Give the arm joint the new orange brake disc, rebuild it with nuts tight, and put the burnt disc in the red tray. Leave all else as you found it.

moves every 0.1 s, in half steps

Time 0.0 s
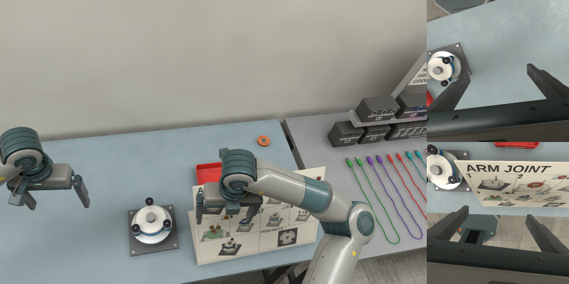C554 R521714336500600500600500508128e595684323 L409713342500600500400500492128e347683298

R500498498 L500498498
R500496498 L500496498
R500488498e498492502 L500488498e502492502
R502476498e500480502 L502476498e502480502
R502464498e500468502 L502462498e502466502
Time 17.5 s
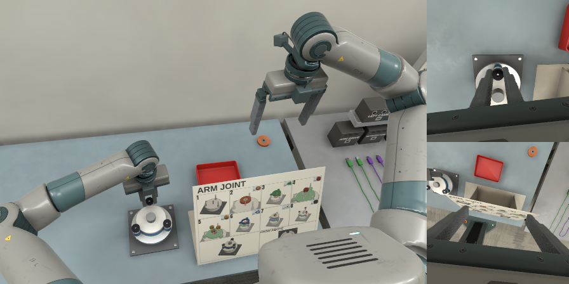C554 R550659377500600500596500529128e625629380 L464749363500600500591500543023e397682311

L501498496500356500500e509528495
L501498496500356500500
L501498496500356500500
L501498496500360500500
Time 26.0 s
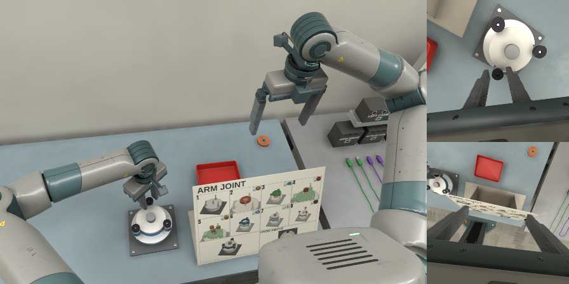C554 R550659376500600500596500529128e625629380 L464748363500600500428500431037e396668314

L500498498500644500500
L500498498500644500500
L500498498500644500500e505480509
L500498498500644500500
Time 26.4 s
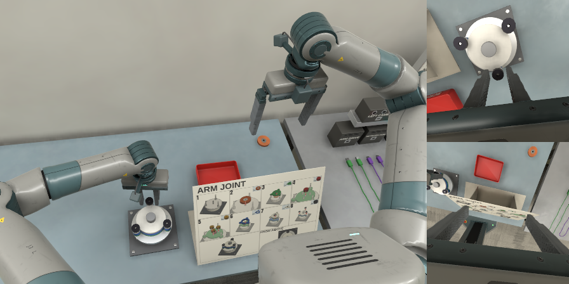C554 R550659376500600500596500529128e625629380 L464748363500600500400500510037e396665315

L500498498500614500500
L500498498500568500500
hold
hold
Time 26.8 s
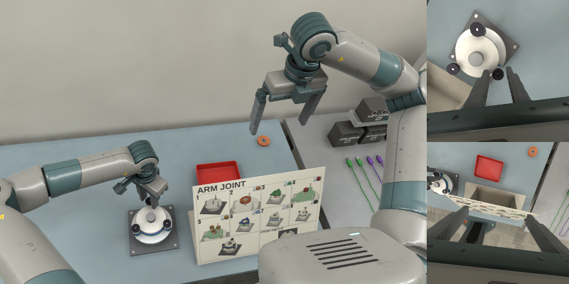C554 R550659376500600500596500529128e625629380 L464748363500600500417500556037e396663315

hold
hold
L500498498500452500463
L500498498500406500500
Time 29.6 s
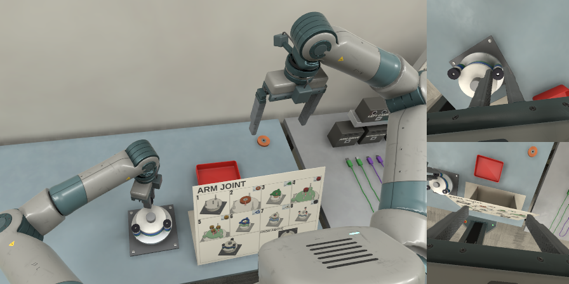C554 R550659376500600500596500529128e626629380 L464748363500600500509500600025e399687309

L500498498500444500514
L500498498500516500512
L500498498500578500500
L500498498500620500500
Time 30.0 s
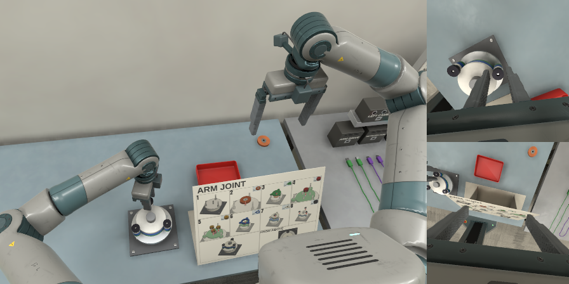C554 R550659376500600500596500529128e625629380 L464748363500600500512500599037e399688309

L500498498500638500500
L500498498500644498500
L500498498500644498500e493468507
L500498498500644498500
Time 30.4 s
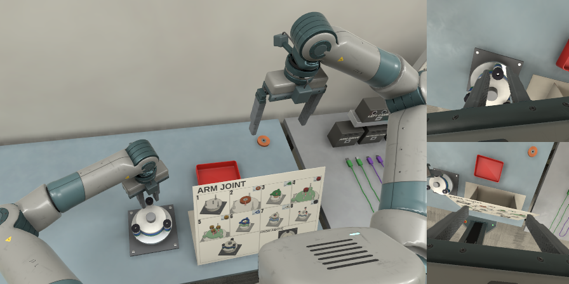C554 R550659376500600500596500529128e625629380 L464748363500600500587500549037e398683310

L501498496500644500500
L500498498500644500500
L500498498500644500500
L500498498500644498500
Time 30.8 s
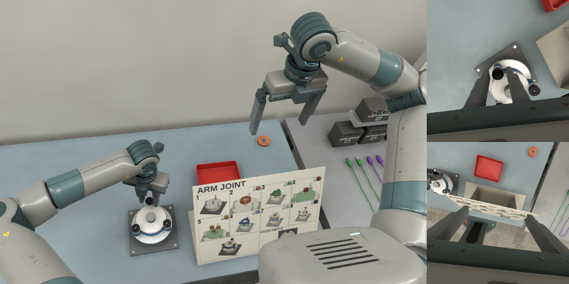C554 R550659376500600500596500529128e626629380 L464748363500600500594500466037e397678312

L500498498500644498500e497472508
L500498498500644498500
L500498498500644500500
L500498498500644500500
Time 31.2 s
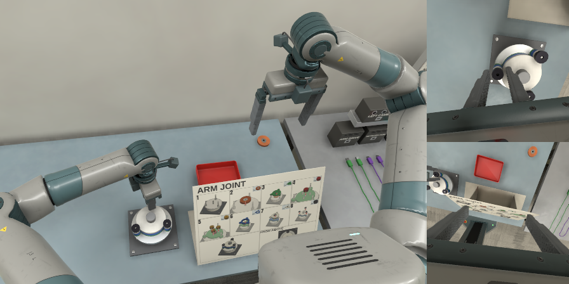C554 R550659376500600500596500529128e626629380 L464748363500600500546500411037e396673313

L500498498500644500500
L500498498500644500500e501476508
L500498498500644500500
L500498498500644500500
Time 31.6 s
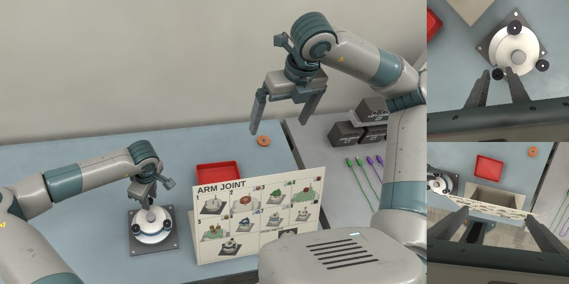C554 R550659376500600500596500529128e625629380 L464748363500600500453500412037e396670314

L500498498500644500500
L500498498500644500500
L500496498500644500500
L500498498500644500500e503476509
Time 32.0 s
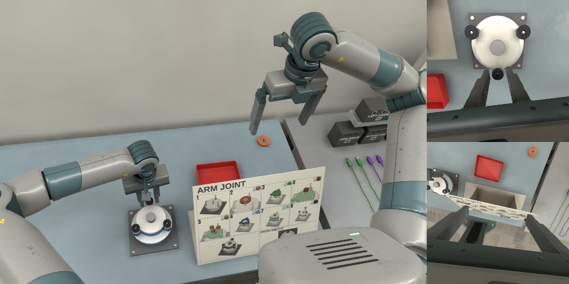C554 R550659376500600500596500529128e625629380 L464748363500600500403500478037e396666314

L500498498500644500500
L500498498500644500500
L500498498500614500500
L500498498500568500500
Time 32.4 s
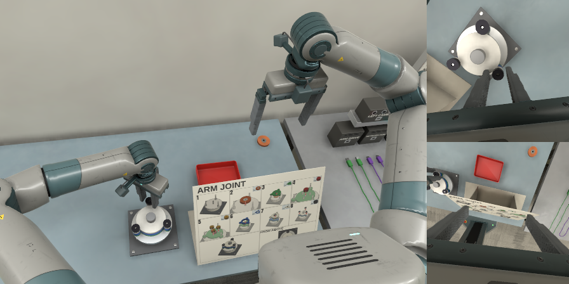C554 R550659376500600500596500529128e625629380 L464748363500600500414500552037e396663315

L500498498500528500500
hold
hold
hold
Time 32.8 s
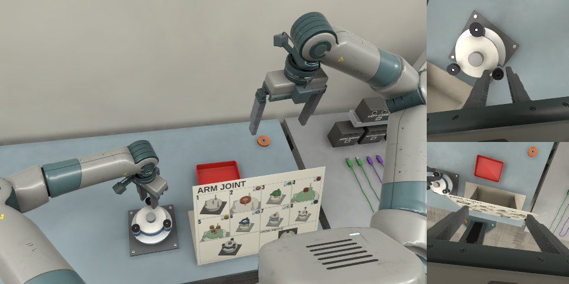C554 R550659376500600500596500529128e625629380 L464748363500600500418500557037e396662315

L500498498500452500463
L500498498500404500500
L500498498500370500500e504514501
L500498498500360500500
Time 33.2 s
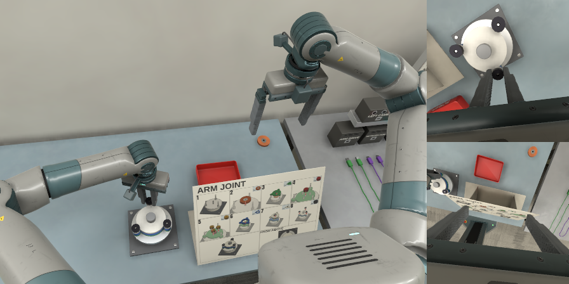C554 R550659376500600500596500529128e625629380 L464748363500600500400500508024e396664315

L500498498500358500500
L500498498500356500500
L500498498500356500500
L500498498500356500500
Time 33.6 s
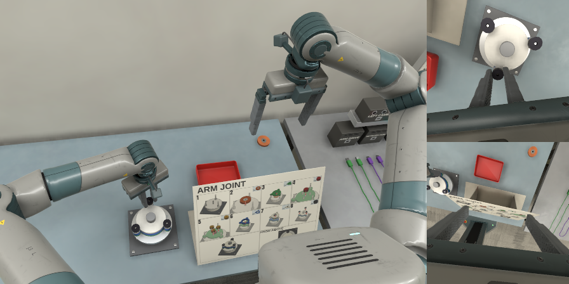C554 R550659376500600500596500529128e626629380 L464748363500600500429500430024e396667314

L500498498500356500500
L500498498500356500500e502516498
L500498498500356500500
L500498498500356500500
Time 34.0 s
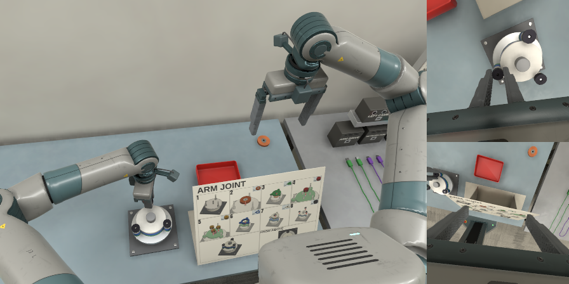C554 R550659376500600500596500529128e626629380 L464748363500600500506500400024e396671313

L500498498500356500500
L500498498500356500500
L500498498500356500500
L500498498500356500500
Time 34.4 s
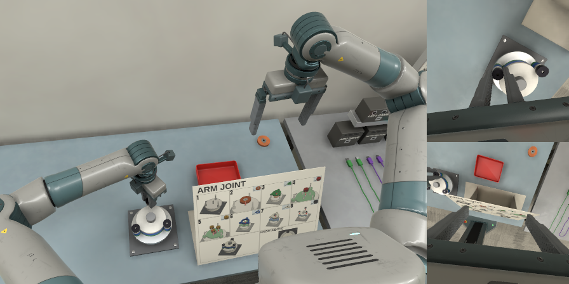C554 R550659376500600500596500529128e626629380 L464748363500600500579500439024e396675312

L500498498500356500500e505522497
L500498498500356500500
L500498498500356500500
L500496498500356500500
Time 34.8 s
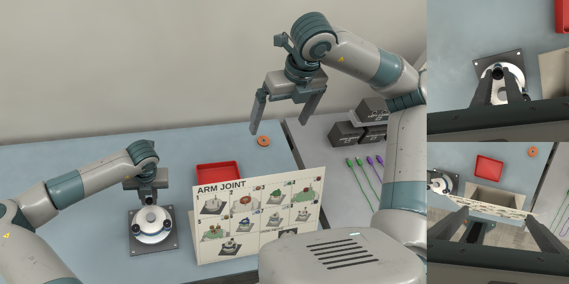C554 R550659376500600500596500529128e626629380 L464748363500600500598500520024e397679311

L500496498500356500500
L500496498500356500500
L500494498500356500500e507524495
L501496496500356500500
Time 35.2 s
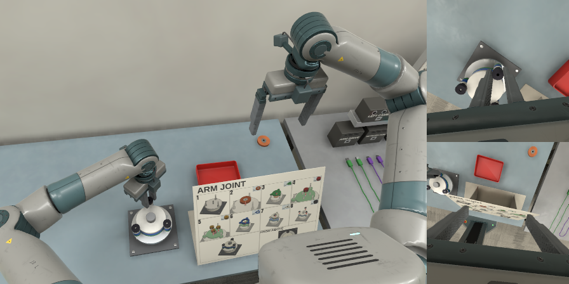C554 R550659376500600500596500529128e626629380 L464747363500600500549500587024e398684310

L501496496500356500500
L500496498500364500500
L500496498500404500500
hold
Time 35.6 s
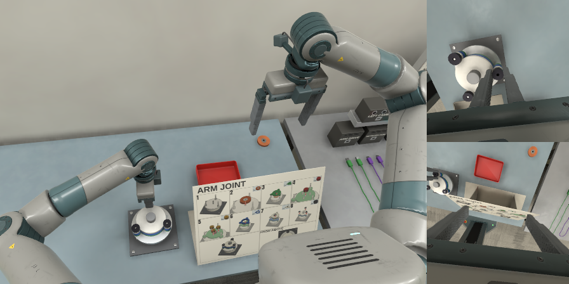C554 R550659376500600500596500529128e626629380 L464747363500600500481500598024e399689309

hold
L500498498500496502500
hold
hold
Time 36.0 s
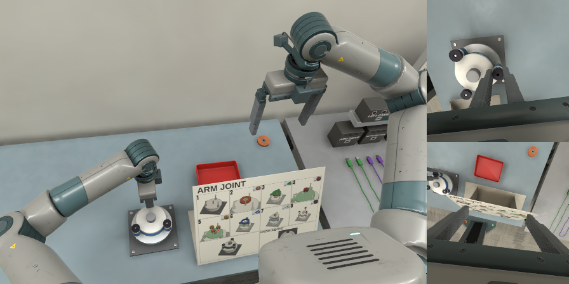C554 R550659376500600500596500529128e626629380 L464747363500600500477500597024e400689309

hold
L500482498500522500500
L500468502500548498500
L494458511500582498500
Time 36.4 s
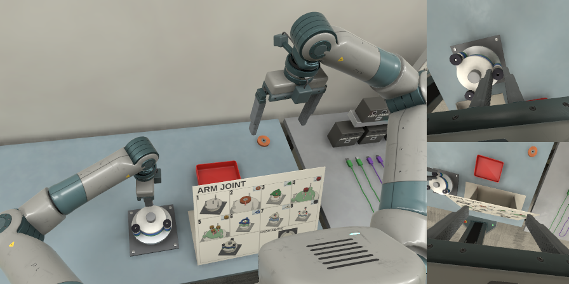C554 R550659376500600500596500529128e626629380 L464745363500600500488500599024e399688310

L490460523500608500500e492446521
L483480540500620500500e493424529
L476508555500622500500e497430528
L473536562500620498500e506458523
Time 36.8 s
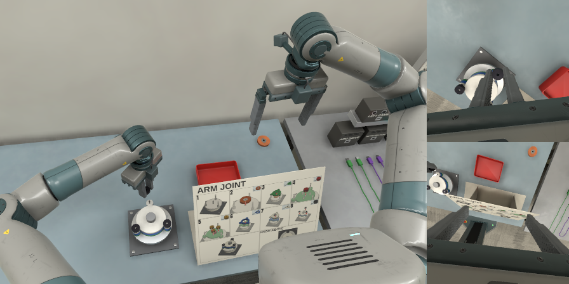C554 R550659376500600500596500529128e625629380 L461742371500600499559501581024e398677314

L473556562502618498500
L473570558502618498500
L477578549504622501500
L481586537502626500500
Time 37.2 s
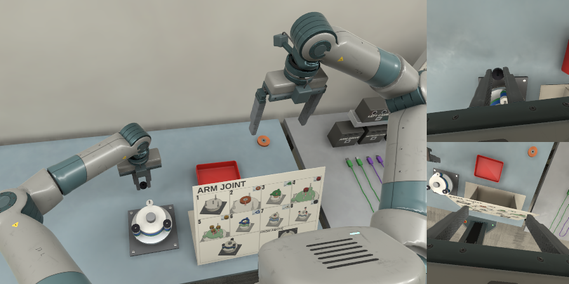C554 R550659376500600500596500529128e626629380 L457752380500600499595500532024e401676317

L488590524502624500500
L494590513502620498500
L497578506502594498500
L498558500502558500500
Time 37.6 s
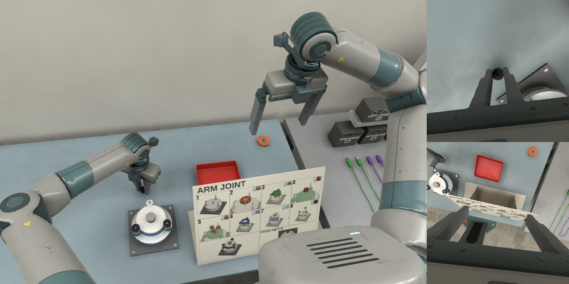C554 R550659376500600500596500529128e626629380 L455769384500600499591499459024e404681318

L500534498502526500500
hold
hold
hold
L500498498500500500514
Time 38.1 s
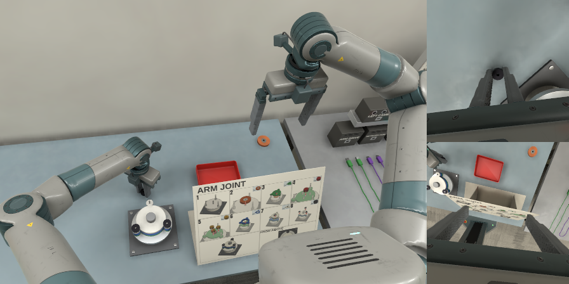C554 R550659376500600500596500529128e626629380 L455772384500600500588500453024e405683318

hold
hold
hold
hold
L500490498500508500500
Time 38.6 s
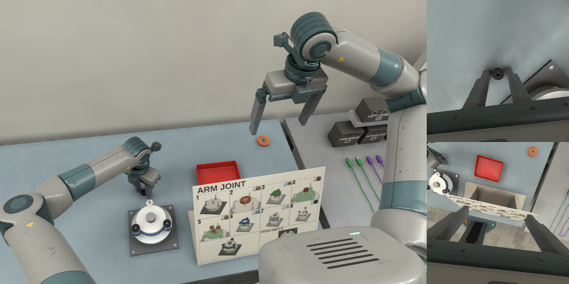C554 R550659376500600500596500529128e626629380 L455772384500600500588500453038e405683318

L500476498500520500500
L500448498500544500500
L498418498500570500500
L500390498500594500500
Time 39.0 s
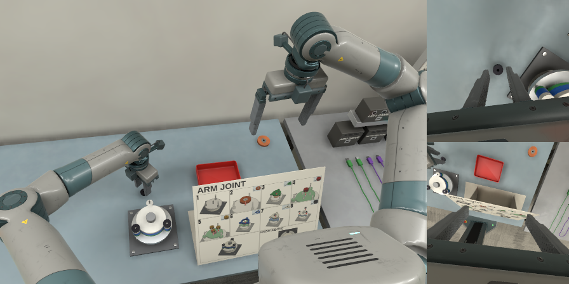C554 R550659376500600500596500529128e626629380 L455765384500600500576500435038e403679318

L500372498500612500500e484416511
L501362496500622500500e484410509
L499362492498626500500
L500376476498626500500
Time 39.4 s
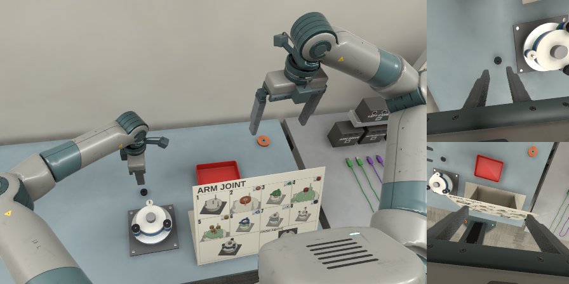C554 R550659376500600500596500529128e626629380 L455740383500600500507500400038e400664319

L502396454498626500500
L504426421498628500500
L503452393500628500500
L503474370498628500500
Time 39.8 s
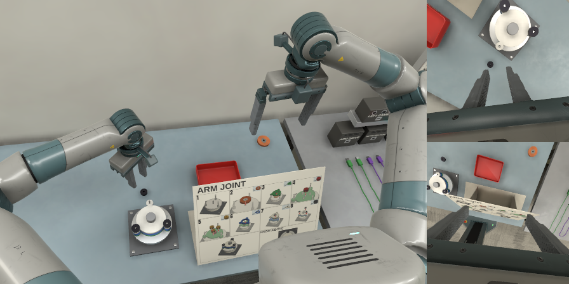C554 R550659376500600500596500529128e626629380 L456729372500600501444500417038e394655314

L502484362498626500500e449482434
L502496364498626500500
L502510374498626500500
L504536399498626502500
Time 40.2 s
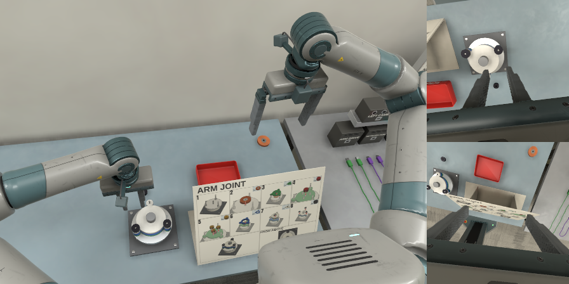C554 R550659376500600500596500529128e625629380 L456728348500600501401500487038e385653302

L503566425498626502500
L502588454498618500500e498542487
L502596476498604500500
L502582490500578500500
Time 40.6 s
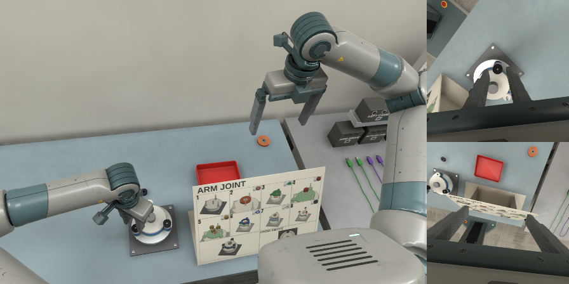C554 R550659376500600500596500529128e625629380 L456742340500600500414500552038e384660298

L501562496500546500500
L500536498
hold
hold
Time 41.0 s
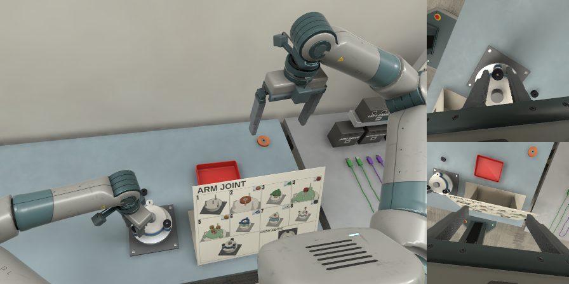C554 R550659376500600500596500529128e625629380 L456749340500600500422500563038e384664299

hold
L502500498500492500462
L502500498500452500500
L502500498500408500500
